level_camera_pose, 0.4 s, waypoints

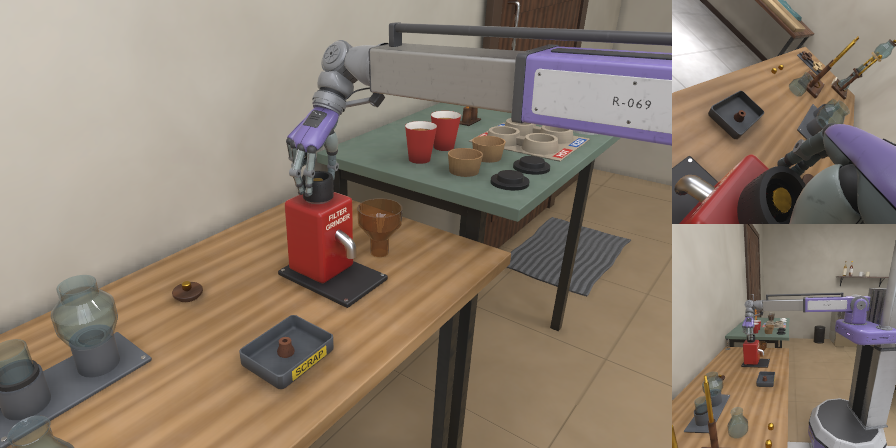R -45 413 984, -1 100 1, -59 0 -81, 66, tips 16 7 122, 24 88 123, 7 88 122, -8 31 78, -18 32 70. Base. Camera 620, -1 46 89, 100 3 0
R489603496499600501441500419066t500500500i500500500m500500500r500500500l500500500 B500500500

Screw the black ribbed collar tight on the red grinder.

R488603496499600499502499400040t500511500i500491500m500491500r500500499l500500501
